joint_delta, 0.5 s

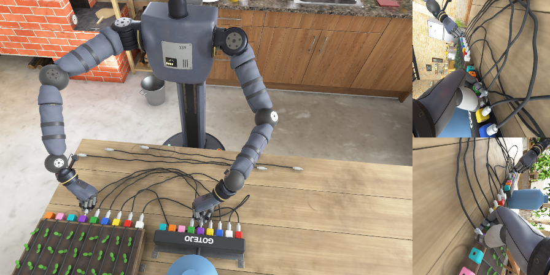R joints 86 37 -130 59 -17 29 48, 674 -279 47, 54 -11 -84, -7 98 -17, 1, tips 14 36 125, 15 60 126, 6 44 68, -10 41 60, -21 40 54. L joints 41 33 -45 72 -102 48 93, 652 183 47, 53 2 -85, -4 100 -1, 1, tips 14 -36 124, 16 -60 126, 7 -44 68, -10 -41 60, -22 -40 54. Torso joints 750. Base. Camera 971 241 990, -61 -8 -79, -14 99 1

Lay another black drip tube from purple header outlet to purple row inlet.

R495492504481502511499499t502515495i503485495m500501496r499501497l500501497 L507493500485503502492499t501483495i503518494m500499496r500499497l500498496 B500500500
